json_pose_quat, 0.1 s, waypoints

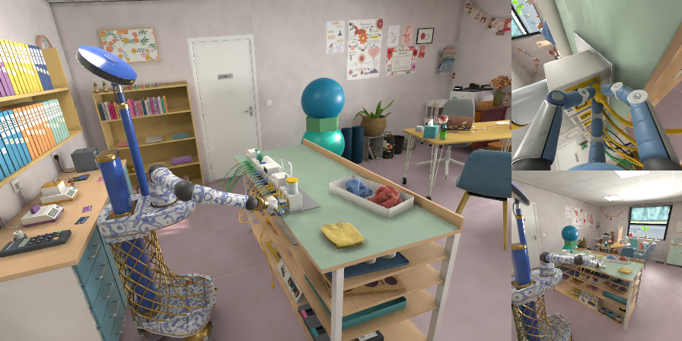R 703 -201 909, 82 38 -43, -57 50 -65, 12, tips 0 -11 145, 14 8 146, -12 8 146. Base. Camera 269 -1501 1660, 20 91 -36, 96 -25 -8
{"arm": {"position": [0.703, -0.201, 0.909], "rotation": [0.524, -0.492, 0.688, -0.100], "gripper": 0.012, "thumb": [0.000, -0.011, 0.145], "index": [0.014, 0.008, 0.146], "middle": [-0.012, 0.008, 0.146]}, "base": [0.000, 0.000, 0.000]}

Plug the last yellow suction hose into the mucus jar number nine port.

{"arm": {"position": [0.709, -0.200, 0.909], "rotation": [0.490, -0.529, 0.678, -0.142], "gripper": 0.018, "thumb": [0.000, 0.009, 0.132], "index": [-0.019, -0.010, 0.120], "middle": [0.020, -0.011, 0.119]}}
